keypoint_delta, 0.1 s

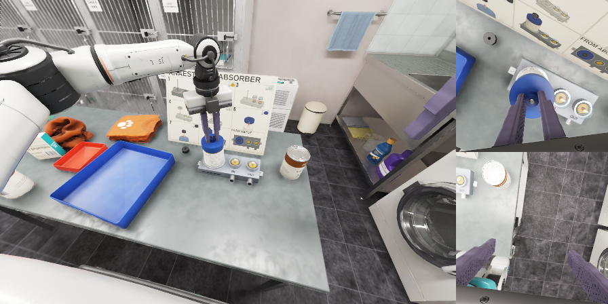R 371 148 182, 0 100 0, 98 0 -21, 128. L -55 345 411, 0 100 0, 92 0 39, 22. Base. Camera 503, 0 71 70, 100 0 0

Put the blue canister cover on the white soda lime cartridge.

R500500500 L500507500493500497507500503 B500500500
